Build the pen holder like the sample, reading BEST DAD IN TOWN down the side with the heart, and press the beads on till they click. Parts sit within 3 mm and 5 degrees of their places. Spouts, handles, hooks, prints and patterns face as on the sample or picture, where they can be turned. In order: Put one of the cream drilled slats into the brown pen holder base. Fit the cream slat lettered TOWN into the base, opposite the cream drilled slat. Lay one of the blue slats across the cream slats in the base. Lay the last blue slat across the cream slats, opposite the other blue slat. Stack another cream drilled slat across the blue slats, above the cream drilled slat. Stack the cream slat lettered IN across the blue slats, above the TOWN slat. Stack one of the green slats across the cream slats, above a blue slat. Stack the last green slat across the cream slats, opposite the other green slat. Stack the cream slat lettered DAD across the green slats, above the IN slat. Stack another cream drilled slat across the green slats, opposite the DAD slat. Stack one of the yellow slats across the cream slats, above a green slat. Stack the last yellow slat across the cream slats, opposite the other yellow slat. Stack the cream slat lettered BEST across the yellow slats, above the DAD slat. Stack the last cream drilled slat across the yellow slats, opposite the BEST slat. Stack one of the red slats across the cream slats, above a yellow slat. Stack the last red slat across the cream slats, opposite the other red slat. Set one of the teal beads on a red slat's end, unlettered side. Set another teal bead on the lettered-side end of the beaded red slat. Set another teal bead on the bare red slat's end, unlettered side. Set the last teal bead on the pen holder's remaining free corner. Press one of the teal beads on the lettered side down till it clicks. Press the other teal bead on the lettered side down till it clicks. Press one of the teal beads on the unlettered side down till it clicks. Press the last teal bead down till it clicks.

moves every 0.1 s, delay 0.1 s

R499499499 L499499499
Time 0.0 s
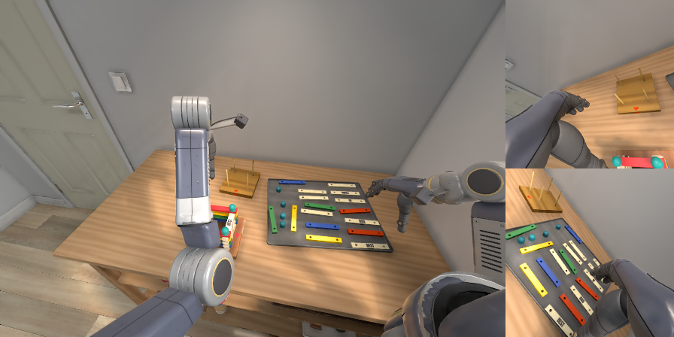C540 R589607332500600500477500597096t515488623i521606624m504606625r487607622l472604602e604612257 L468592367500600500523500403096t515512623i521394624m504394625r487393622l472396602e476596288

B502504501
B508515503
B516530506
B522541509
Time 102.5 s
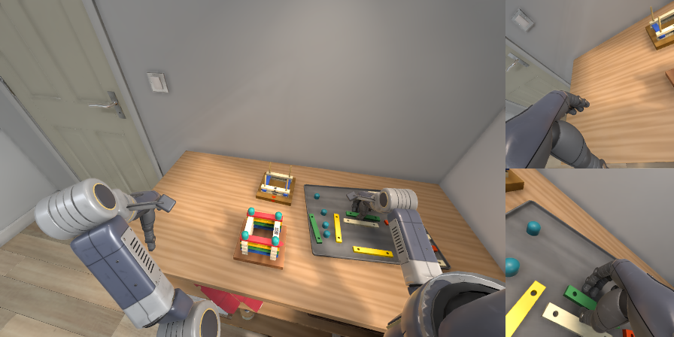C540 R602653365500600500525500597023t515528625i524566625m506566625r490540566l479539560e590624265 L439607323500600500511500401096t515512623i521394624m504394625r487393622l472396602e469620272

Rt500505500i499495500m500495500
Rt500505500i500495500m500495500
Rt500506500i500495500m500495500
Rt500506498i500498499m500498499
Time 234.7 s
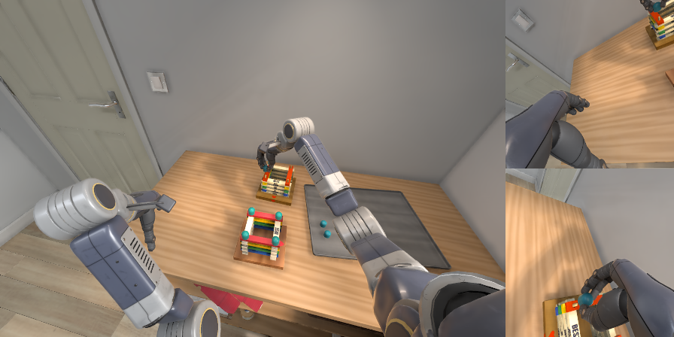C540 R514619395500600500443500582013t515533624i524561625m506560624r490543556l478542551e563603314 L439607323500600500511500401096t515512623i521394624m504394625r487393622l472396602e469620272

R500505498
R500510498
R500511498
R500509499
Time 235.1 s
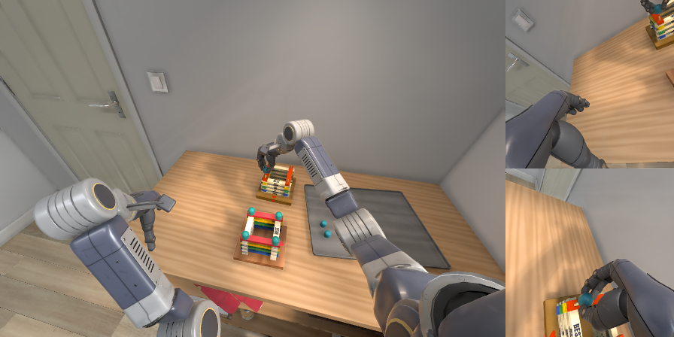C540 R514623395500600500443500582013t515533624i524561625m506560624r490543556l478542551e563605313 L439607323500600500511500401096t515512623i521394624m504394625r487393622l472396602e469620272

R500506499
R499505499
R499504499
R500503499
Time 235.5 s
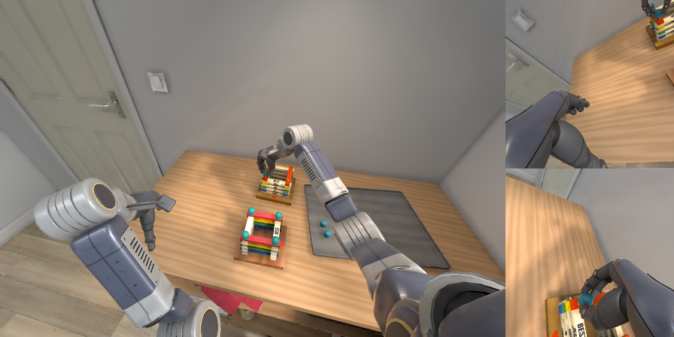C540 R514626395500600500443500582013t515533624i524561625m506560624r490543556l478542551e563607312 L439607323500600500511500401096t515512623i521394624m504394625r487393622l472396602e469620272

R500501499
R500500499
hold
hold
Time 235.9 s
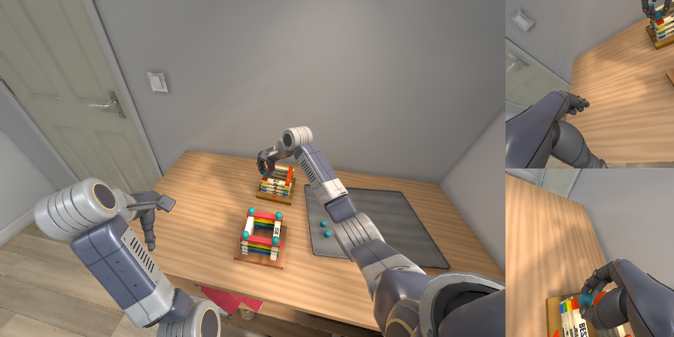C540 R514627395500600500443500582013t515533624i524561625m506560624r490543556l478542551e563607312 L439607323500600500511500401096t515512623i521394624m504394625r487393622l472396602e469620272

R499501499
R499504499
R500505498
R500503498t502513496i498491497m500496498
Rt501504499i499497499m500498499
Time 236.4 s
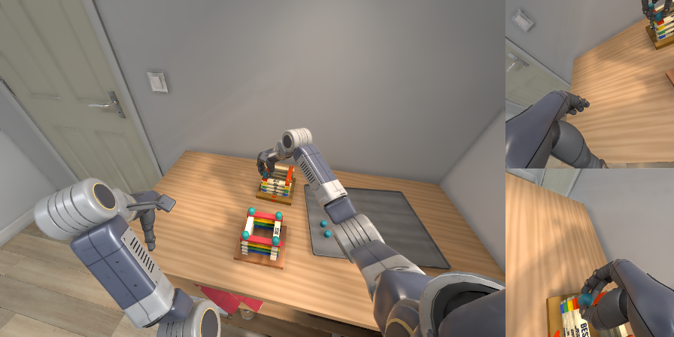C540 R514628395500600500443500582013t515533624i524561625m506560624r490543556l478542551e563608311 L439607323500600500511500401096t515512623i521394624m504394625r487393622l472396602e469620272

Rt500499500i500501500m500501500
Rt500498500i500502500m500502500
Rt500497500i500503500m500503500
Rt500496500i500504500m500504500
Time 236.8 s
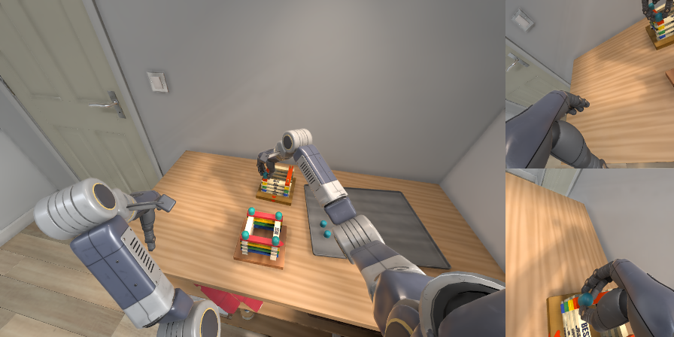C540 R514629395500600500443500582018t514531624i524563626m506562624r490543556l478542551e563608311 L439607323500600500511500401096t515512623i521394624m504394625r487393622l472396602e469620272

Rt501495500i500506500m500506501r500498504l501498503
Ri500504500r500499503l500499503
Rr500498506l500499504
Rr500500504
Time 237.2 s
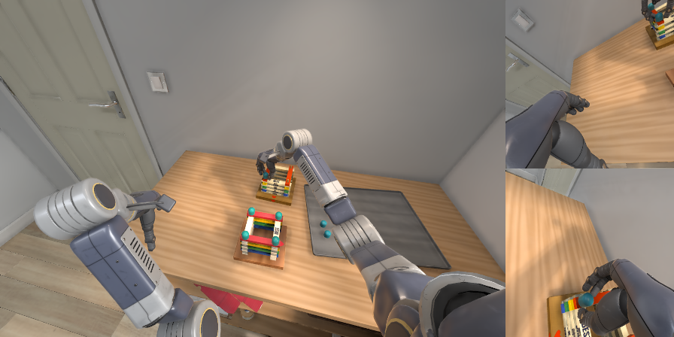C540 R514629395500600500443500582028t515526624i524569626m506568625r490542559l478541554e563608311 L439607323500600500511500401096t515512623i521394624m504394625r487393622l472396602e469620272

Rm501500500r500500504
Rr500500502l500500502
Rr500500502
Rr500500502
Rl501500501
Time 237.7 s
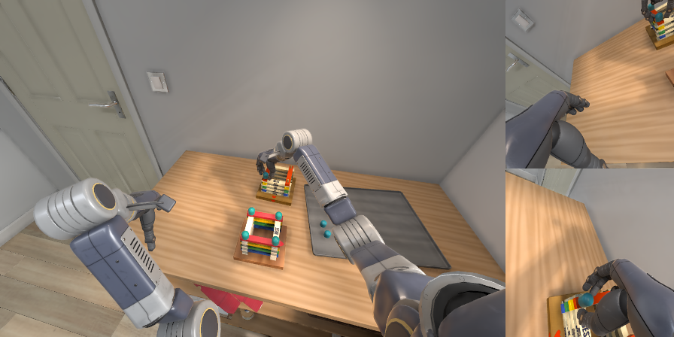C540 R514629395500600500443500582029t515525624i524569626m507569625r490541565l478540557e563608311 L439607323500600500511500401096t515512623i521394624m504394625r487393622l472396602e469620272

R499498499r500499501
R499492499r500499501e502493505
R500483498l500499501
R505470496
R510462491
